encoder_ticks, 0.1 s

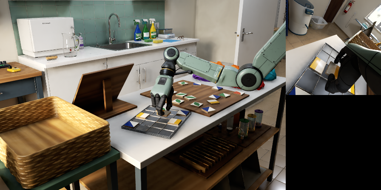R joints -36 27 81 38 -102 -75, 451 418 43, 0 0 -100, -51 86 0, 25, tips 22 25 129, 22 86 131, 8 54 76, -14 51 67. Torso joints 673. Base. Camera -402 1028 488, 82 -48 -32, -51 -86 -2
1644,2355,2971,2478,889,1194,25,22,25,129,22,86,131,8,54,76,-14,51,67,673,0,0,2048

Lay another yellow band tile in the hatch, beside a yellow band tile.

1641,2352,2954,2475,904,1170,10,22,31,127,23,79,129,8,54,75,-14,51,67,673,0,0,2048
